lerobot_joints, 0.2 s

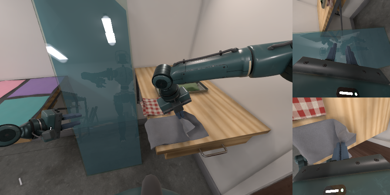R joints 110 17 -115 98 95 -93 62, 454 -128 906, 9 -43 -90, 21 -87 44, 3. L joints 96 95 -121 120 106 -8 -121, 449 324 869, 74 -48 -48, -40 25 -88, 28. Torso joints 320. Base. Head 2 38. Camera 116 3 1260, 79 3 -61, 4 -100 0
{"right_j1.pos": 110.3, "right_j2.pos": 17.3, "right_j3.pos": -115.0, "right_j4.pos": 98.1, "right_j5.pos": 95.4, "right_j6.pos": -93.2, "right_j7.pos": 62.1, "right_grip.pos": 3, "left_j1.pos": 95.9, "left_j2.pos": 94.6, "left_j3.pos": -121.4, "left_j4.pos": 120.4, "left_j5.pos": 105.6, "left_j6.pos": -8.1, "left_j7.pos": -121.1, "left_grip.pos": 26, "t1.pos": 319.6, "forward.pos": 0.0, "left.pos": 0.0, "turn_left.pos": 0.0, "pan.pos": 2.1, "tilt.pos": 37.9}

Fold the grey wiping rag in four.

{"right_j1.pos": 109.9, "right_j2.pos": 10.3, "right_j3.pos": -115.8, "right_j4.pos": 95.3, "right_j5.pos": 95.5, "right_j6.pos": -97.1, "right_j7.pos": 64.9, "right_grip.pos": 1, "left_j1.pos": 95.9, "left_j2.pos": 94.6, "left_j3.pos": -121.4, "left_j4.pos": 120.4, "left_j5.pos": 105.6, "left_j6.pos": -8.1, "left_j7.pos": -121.1, "left_grip.pos": 26, "t1.pos": 319.6, "forward.pos": 0.0, "left.pos": 0.1, "turn_left.pos": 0.0, "pan.pos": 2.1, "tilt.pos": 37.9}
